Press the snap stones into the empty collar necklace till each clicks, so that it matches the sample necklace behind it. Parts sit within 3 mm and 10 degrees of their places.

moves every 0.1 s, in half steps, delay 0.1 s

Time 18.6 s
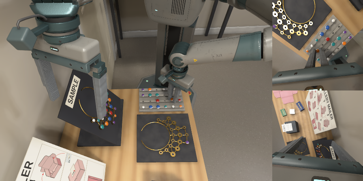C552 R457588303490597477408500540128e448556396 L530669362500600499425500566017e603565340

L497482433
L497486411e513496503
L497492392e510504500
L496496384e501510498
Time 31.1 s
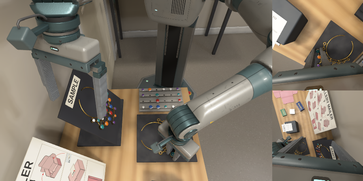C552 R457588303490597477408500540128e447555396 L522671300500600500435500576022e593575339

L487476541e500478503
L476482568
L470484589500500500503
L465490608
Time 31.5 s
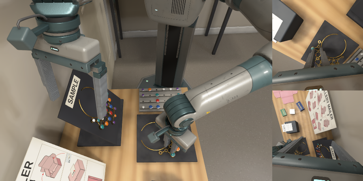C552 R457588303490597477408500540128e447555396 L520667307500600500435500576024e594571339

L461492615e480484502
L459496621e472480503
L459498624
L459496624
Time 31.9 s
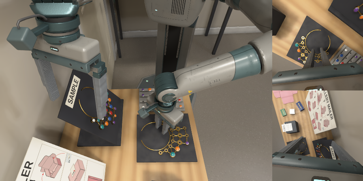C552 R457588303490597477408500540128e447556396 L513666327500600499435501576025e592567339

L461498622
L465504608
L470510589
L480510563
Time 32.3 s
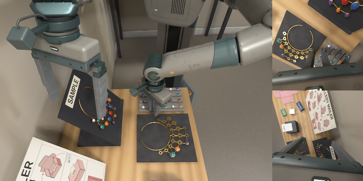C552 R456588303490597477408500540128e447555396 L506667347500600499435501576025e585565340

L487508541
L494504523
hold
hold
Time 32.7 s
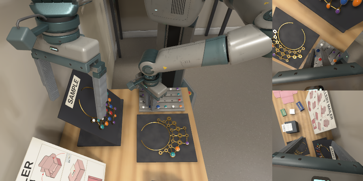C552 R456588303490597477408500540128e447555396 L504668353500600500435500576025e580566340

hold
L500508500e494502501
L500518500e493510499
L500518503
hold
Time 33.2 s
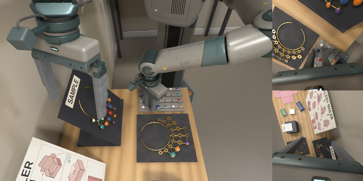C552 R456588303490597477408500540128e447556396 L504670353500600500435500576025e580566340

hold
hold
L499498502499500502476
hold
hold
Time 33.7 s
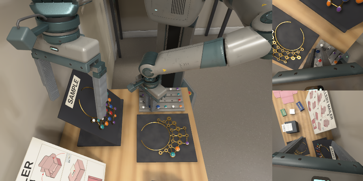C552 R456588303490597477408500540128e447555396 L504671354500600500435500576025e579567340

hold
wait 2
L502484501
L503472500
L513468484
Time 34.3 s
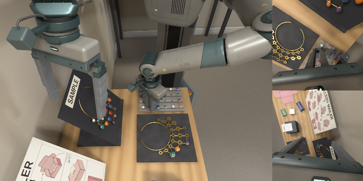C552 R456588303490597477408500540128e447555396 L504671353500600500435500576017e580567340

L525474466
L542482439
L554488417
L565494401e567506497
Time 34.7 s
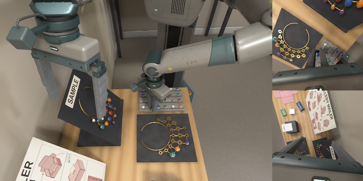C552 R456588303490597477408500540128e447555396 L509666346500600500435500576017e589565340

L569496391e565508499
L573498387e561510500
L572498388
L566504402
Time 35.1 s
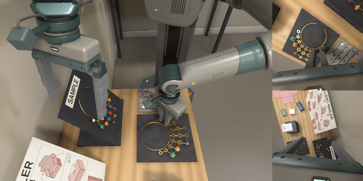C552 R457588303490597477408500540128e447556396 L521666327499600500435499576017e600566340

L554508420498500499500
L538512443
L523510465
L511504483
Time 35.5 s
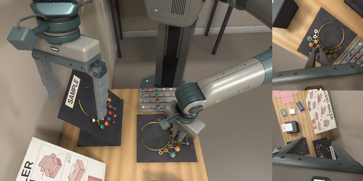C552 R457588303490597477408500540128e447556396 L529667314500600501435499576017e605569340

hold
hold
hold
L497506503
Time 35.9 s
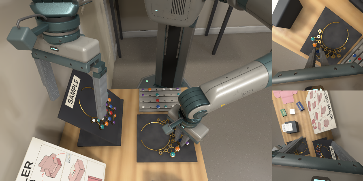C552 R457588303490597477408500540128e447556396 L531668311500600500435500576017e606570340

L497516503
L497522503
L499520502
L500512503
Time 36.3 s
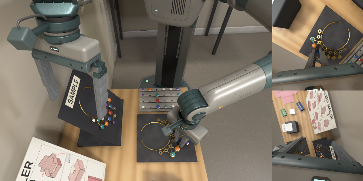C552 R457588303490597477408500540128e447556396 L531671312500600500435500576017e605572340

hold
hold
hold
L500512503e488504498
L500518503
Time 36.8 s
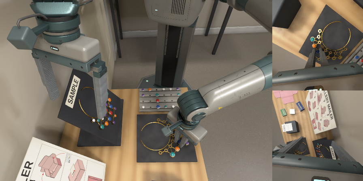C552 R457588303490597477408500540128e447556396 L531671312500600500435500576017e605572340

hold
hold
L499508502
L500502503
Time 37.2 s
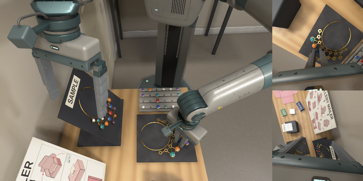C552 R457588303490597477408500540128e448556396 L531672312500600500435500576017e604571340

L500500503
hold
hold
L499500502500500500510
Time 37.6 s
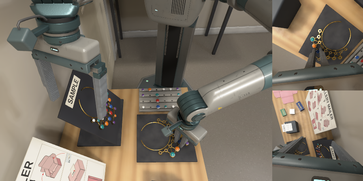C552 R457588303490597477408500540128e448556396 L531672312500600500435500576017e605571340

L499500502500500500505
hold
hold
L500496503
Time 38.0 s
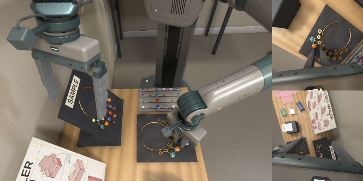C552 R457588303490597477408500540128e447556396 L531672311500600500435500576022e604571340

L500486503
L498476506
L489472520
L481478539
L470482563
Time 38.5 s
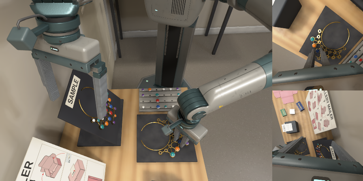C552 R457588303490597477408500540128e447556396 L530669313500600500435500576022e605569340

L459484580500500500497
L451488596e460482499
L446492605
L445496613
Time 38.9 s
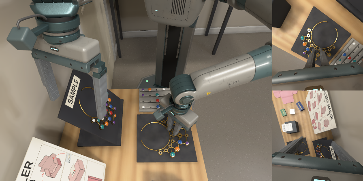C552 R457588303490597477408500540128e447555396 L524667324500600499435500576019e602567340

L445496613
L445496613
L444496611e428490504
L444498611
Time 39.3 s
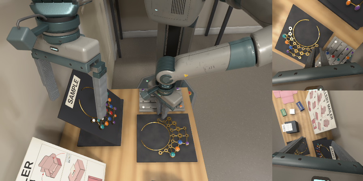C552 R456588303490597477408500540128e447555396 L514666343500600499435500576019e592565340

L444498611
L445500613
L447502611
L452506598
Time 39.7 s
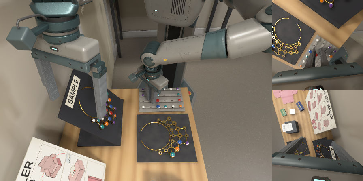C552 R456588303490597477408500540128e448556396 L504666363500600499435500576019e578563341

L460508581
L473508556
L483506537e469506506
L494504521e485504503
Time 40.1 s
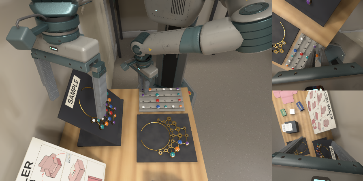C552 R456588303490597477408500540128e448556396 L497668377500600500435500576019e566564343

Le493498502
hold
L500498503
hold
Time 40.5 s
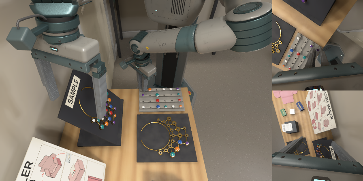C552 R456588303490597477408500540128e447556396 L496668380500600500435500576019e564564344

L499500502
L500508500
L502518501
L502516501
L500510503
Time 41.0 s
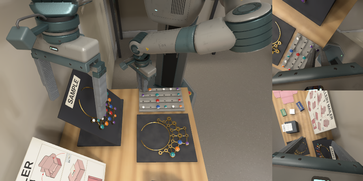C552 R456588303490597477408500540128e447556396 L496670379500600500435500576019e563565344

hold
hold
hold
L502498501500500500482
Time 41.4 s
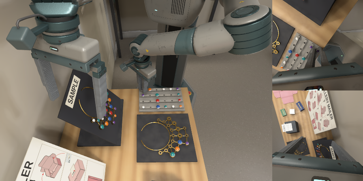C552 R456588303490597477408500540128e447556396 L496671380500600500435500576019e563566344

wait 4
L500498503
hold
hold
L500484503
L501474498
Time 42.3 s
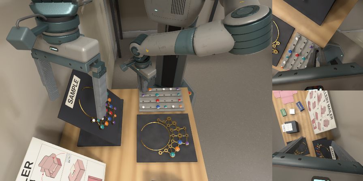C552 R456588303490597477408500540128e447556396 L496671380500600500435500576012e563566344

L511470483
L522476464
L536482436
L546486414
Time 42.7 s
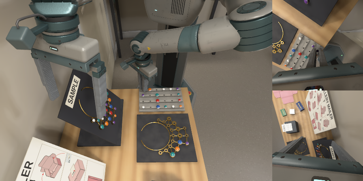C552 R456588303490597477408500540128e447556396 L497667377500600500435500576012e567563343

L557492397
L563496386e590502487
L566498383
L564498382
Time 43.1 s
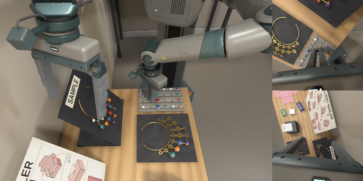C552 R456588303490597477408500540128e447556396 L506666360500600501435499576012e582563341

L566500383
L564500385
L557504397e551512500
L545510415
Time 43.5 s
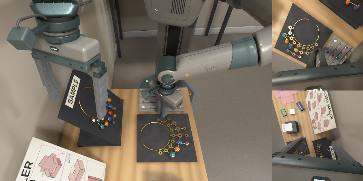C552 R456588303490597477408500540128e447556396 L518666339500600501435499576012e596565340

L532510441
L520508462
hold
L504500495
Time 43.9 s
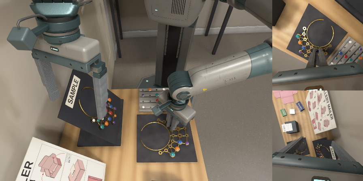C552 R457588303490597477408500540128e447556396 L525668326500600500435500576012e602567340

hold
L499498502
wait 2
L497508503
L497516503
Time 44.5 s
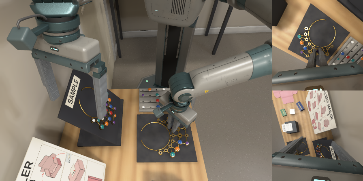C552 R457588303490597477408500540128e447555396 L525668325500600500435500576012e602567340

L499522504
L500520503
hold
hold
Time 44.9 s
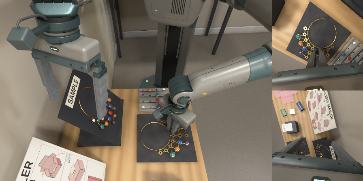C552 R457588303490597477408500540128e447555396 L525671326500600500435500576012e602569340

hold
hold
L500512503
L500518503
hold
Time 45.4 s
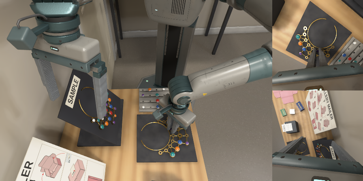C552 R457588303490597477408500540128e447556396 L525671326500600500435500576012e602569340

hold
L499508502
L499502502
L499500502
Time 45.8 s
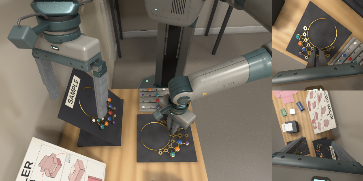C552 R457588303490597477408500540128e448556396 L525672326500600500435500576012e602570339

hold
hold
L499500502500500500510
L499500502500500500506
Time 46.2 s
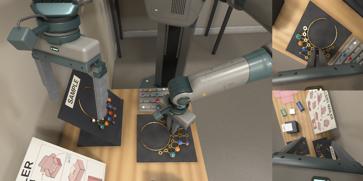C552 R457588303490597477408500540128e447556396 L525672326500600500435500576012e602570340

hold
hold
L499496504
L499486504
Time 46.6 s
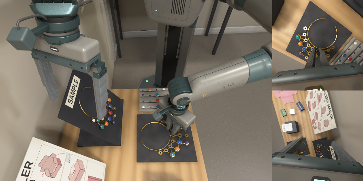C552 R457588303490597477408500540128e447555396 L525672325500600500435500576018e602570339

L499474507
L491468524498496499500
L481470546500492500500e483476502
L467478576500490500500
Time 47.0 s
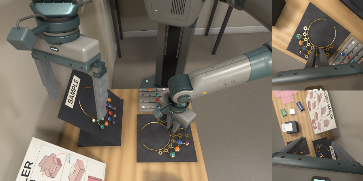C552 R457588303490597477408500540128e447555396 L525669326500600500434500575018e602568340

L459486598500488500506
L454496612500488500500
L454500612500488500500
L463506591500490500500
